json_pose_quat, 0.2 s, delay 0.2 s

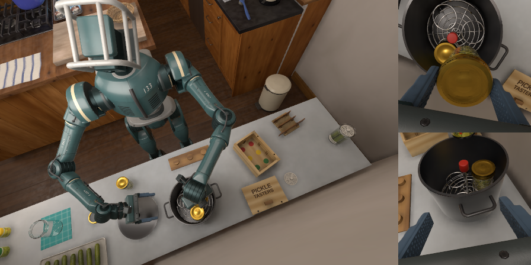R 518 -114 215, 14 81 -57, 99 -13 7, 95. L 572 100 301, -1 0 -100, -23 97 1, 71. Base. Camera 670 124 1130, -42 9 -90, 35 93 -7
{"right": {"position": [0.518, -0.114, 0.215], "rotation": [0.282, -0.654, -0.598, -0.368], "gripper": 0.095}, "left": {"position": [0.572, 0.100, 0.301], "rotation": [0.003, 0.116, -0.993, -0.002], "gripper": 0.071}, "base": [0.000, 0.000, 0.000]}

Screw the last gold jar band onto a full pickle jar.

{"right": {"position": [0.491, -0.212, 0.191], "rotation": [0.214, -0.659, -0.664, -0.279]}, "left": {"position": [0.567, 0.104, 0.299], "rotation": [0.003, -0.033, -0.999, -0.002], "gripper": 0.060}}
